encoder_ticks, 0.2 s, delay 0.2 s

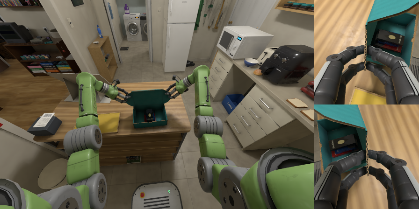R joints 11 24 58 30 91 -131 66, 650 -141 1035, 17 65 -74, 96 -26 -1, 0, tips 19 -5 146, 18 7 146, -18 7 146, -18 -5 145. L joints 12 19 72 17 85 -124 59, 644 145 1035, 19 -64 -75, -96 -29 0, 0, tips 18 4 146, 18 -8 146, -18 -8 145, -18 4 145. Torso joints 700. Base. Head -6 48. Camera 113 -8 1545, 66 -7 -75, -10 -99 0
2178,2316,2708,2395,3084,558,2795,0,19,-5,146,18,7,146,-18,7,146,-18,-5,145,2183,2263,2869,2237,3021,638,2719,0,18,4,146,18,-8,146,-18,-8,145,-18,4,145,700,0,0,2048,1983,2596

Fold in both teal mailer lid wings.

2161,2100,2832,2565,2955,684,2911,0,19,27,123,18,-36,111,-18,-36,111,-18,36,112,2163,2014,3031,2386,2888,781,2832,0,18,-29,122,18,36,109,-18,34,112,-18,-33,117,700,0,0,2048,1981,2596
